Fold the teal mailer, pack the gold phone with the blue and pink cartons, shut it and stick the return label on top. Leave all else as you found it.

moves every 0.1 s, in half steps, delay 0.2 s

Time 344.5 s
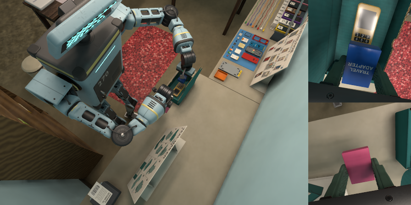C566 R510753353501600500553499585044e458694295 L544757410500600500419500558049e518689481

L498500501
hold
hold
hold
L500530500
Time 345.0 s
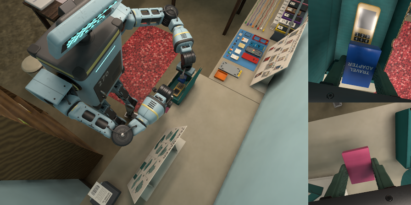C566 R510753353500600500553499585044e458694295 L544757411500600500419500558049e518689481

L500558500
L500570500
L500564500
L500550500
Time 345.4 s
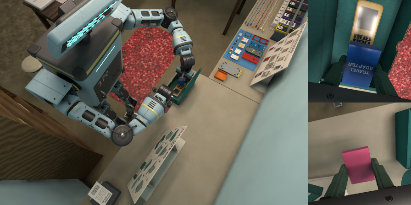C566 R510753353500600500553500585044e458694295 L544767411500600500419500558049e517694479

R500500500 L499534498
L500516500
L500506500
hold
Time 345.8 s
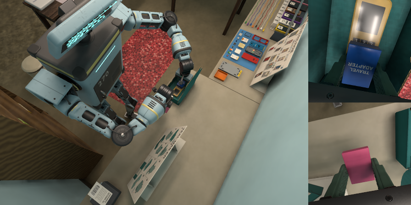C566 R510753353500600500553499585044e458694295 L544775411500600500419500558049e516698478

hold
L498502501500500500510
hold
L500502500
L500496500
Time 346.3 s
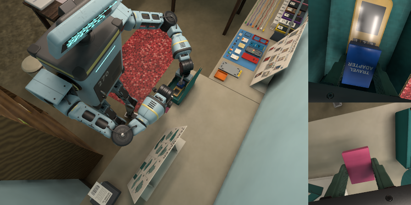C566 R510753353500600500553499585044e458694295 L543776411500600500419500558059e516698478

L500466500e505480506
L503432500e507464512
L502410499
L497404500500504500500
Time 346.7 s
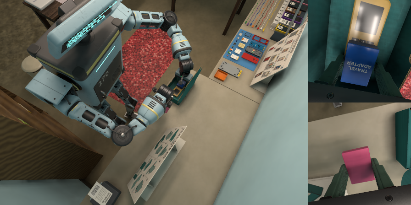C566 R510753353500600500553500585044e458694295 L544771411500600500419500558059e517694479

L500410500497526500500
L502424499493552498500
L500446497490570497500
L498464497489578496500
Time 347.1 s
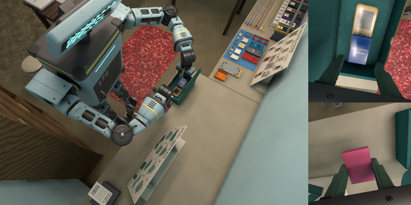C566 R510753353500600500553499585044e458694295 L544751410501600498427502569059e517686483

L499472496488582494500e494480519
L499472496488582494500
L498470497489582496500
L496472498489582496500
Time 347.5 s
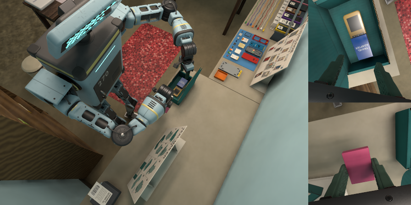C566 R510753353500600500553499585044e458694295 L543743410501599489479511597059e516682488

L498472497488584494500
L496474498489578496500
L497482500493548498500
L500496500497516500500
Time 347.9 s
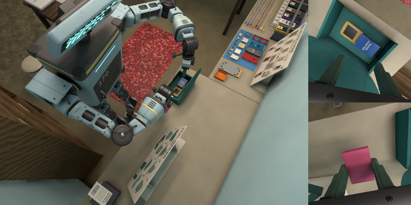C566 R510753353500600500553499585044e458694295 L543736409496598481539519590059e515681490

L500502500500502500500
hold
L499500498
B500503499
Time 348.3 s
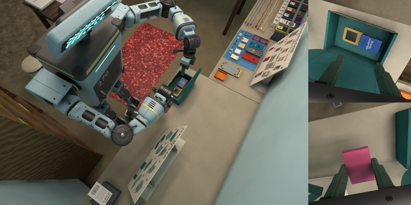C566 R510753353500600500553500585044e458694295 L542735409494598480552521583059e515681490

B500508499
B500513498
R502500503498500501500 B500518497
B501523495
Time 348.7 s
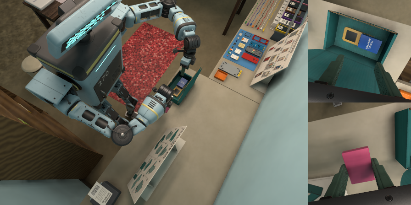C566 R511753354501600501553499585044e459694298 L543735410494598480552520583059e517681492

R501500502 L501500502 B501528495
B501531494
B501533494
B501535493
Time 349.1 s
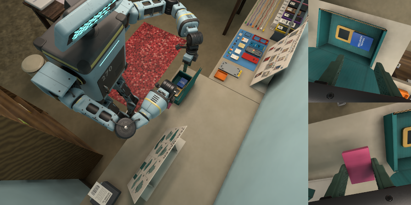C566 R515753362500600500554500584044e463694308 L548735418493598480553521582059e524681501

B500536493
B500536493
B501535494
B501534494
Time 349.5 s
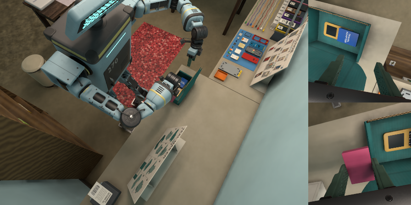C566 R522753374500600500556500583044e468694321 L556735429493598480554521581059e533681512

B501531494
B501528495
B500524496
B500519496
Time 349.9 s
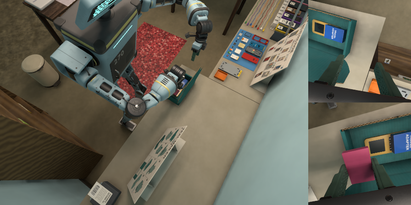C566 R528753385500600500557500582044e474694332 L564735439492598480556521580059e541681522

B500514497
B500509498
B500504499
hold
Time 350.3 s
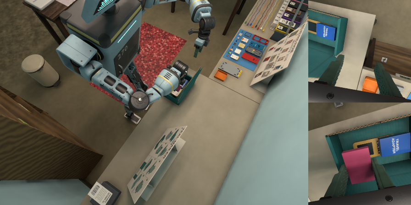C566 R532753391500600500558500581044e476694337 L567735445492598480557521580059e545681527

hold
R500534500
R500566503
R500582503
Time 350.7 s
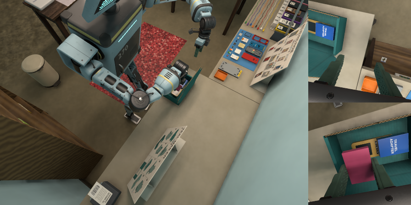C566 R532754391500600500558500581044e476695338 L567735445492598480557521580059e546681527

R500576500
R497562500
R498542501
R500522500
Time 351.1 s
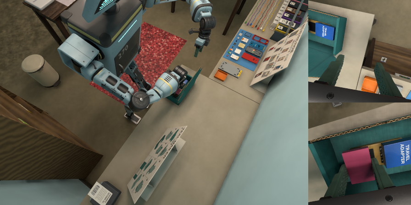C566 R532771391500600500558500581044e474703342 L568735445492598480557521580059e546681527

hold
hold
hold
hold
hold
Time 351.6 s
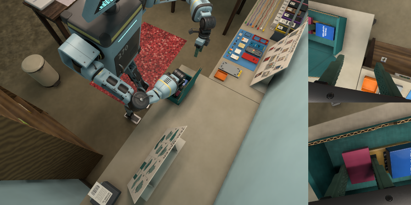C566 R532775391500600500558500581044e474705342 L568735445492598480557521580059e546681527

hold
R500502500500500500510
R500498500
R500472500e506482492
R502440499e508466485
R502422499e508460482
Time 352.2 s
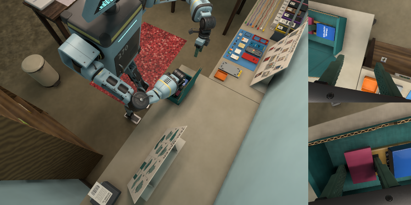C566 R532772391500600500558500581054e474703341 L568735445492598480557521580059e546681527

R496420498499500498500
R480428486491500489500
R460440469484500479500
R439460455478500469500
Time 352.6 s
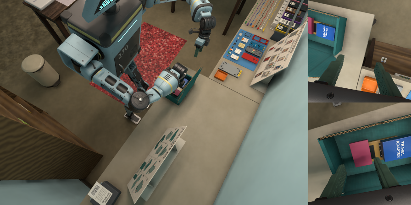C566 R530756390504600497558500581054e474695336 L568735445492598480557521580059e546681527

R434476451476500466500
R457488471484500479500
R485496492493500492500
hold
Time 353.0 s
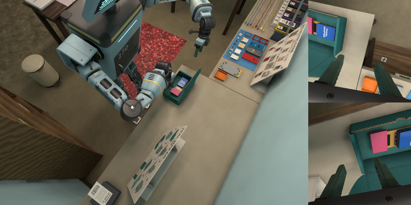C566 R518749381525595483558499581054e466692324 L567735445492598480557521580059e546681527

hold
hold
hold
R508538493499500498496e497512503 L516536481488500505491
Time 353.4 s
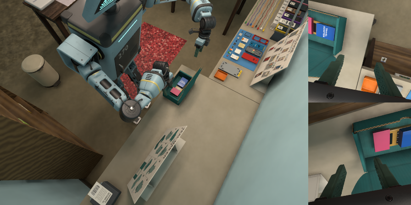C566 R518749381525595482558500581054e466692324 L568735445492598480557521580059e546681527

R514574488496500495500e494528508 L534570463478500511500
R516586488e494538511 L547576451478500514500
R518570490e496532511 L557554443483502514500
R510544494e498518507 L563532438492504515500
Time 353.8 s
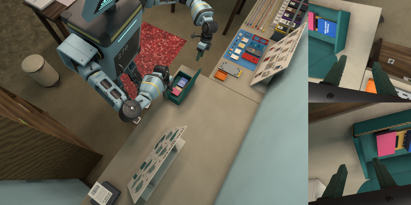C566 R520762379527594480558500581050e465697326 L574746438486594469555534576050e547687522

L559514430496504514500
R500498500500500497500 L514502424499502508500
L468502427
L468500454
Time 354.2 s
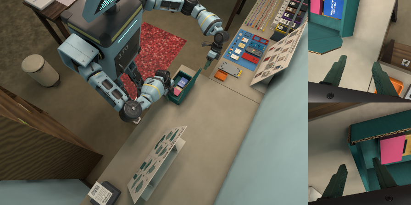C566 R522767378528594480558500581050e465699327 L584751424475591466553542574050e551692503

R500500500
L500500500
hold
R500500500500500500460
